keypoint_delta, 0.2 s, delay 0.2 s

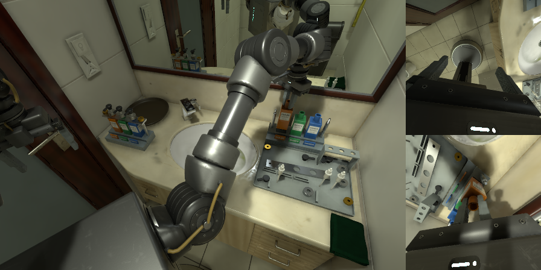R 308 497 645, 0 100 0, -46 0 89, 21. L -424 347 306, 0 100 0, 84 0 55, 110. Base. Camera 690, -6 71 70, 100 9 0

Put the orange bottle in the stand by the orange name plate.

R504515505497501506502500497 L499500499
